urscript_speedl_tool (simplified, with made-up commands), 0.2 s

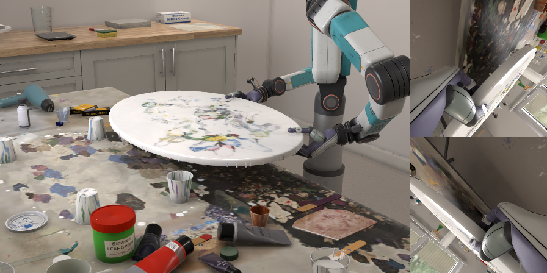R 84 497 1810, -70 -38 -60, -36 92 -16, 15, tips 16 35 122, 21 66 123, 4 64 123, -13 61 119, -27 60 108. L 253 497 1430, -92 -38 12, 39 -90 18, 15, tips 16 -34 121, 21 -66 123, 4 -62 123, -13 -57 120, -28 -58 108. Camera 593, 0 33 94, 100 -1 0

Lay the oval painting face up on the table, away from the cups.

right: speedl(in_tool([-0.020, 0.099, -0.109, 0.00, 0.01, -0.01]), a=5)
right: rq_move(254)
right: set_thumb([0.000, 0.000, 0.000])
right: set_index([0.000, 0.000, 0.000])
right: set_middle([0.000, 0.000, 0.000])
right: set_ring([0.000, 0.000, 0.000])
right: set_little([0.000, 0.000, 0.000])
left: speedl(in_tool([-0.062, -0.097, -0.095, 0.00, 0.00, 0.00]), a=5)
left: rq_move(255)
left: set_thumb([0.000, 0.000, 0.000])
left: set_index([0.000, 0.000, 0.000])
left: set_middle([0.000, 0.000, 0.000])
left: set_ring([0.000, 0.000, 0.000])
left: set_little([0.000, 0.000, 0.000])
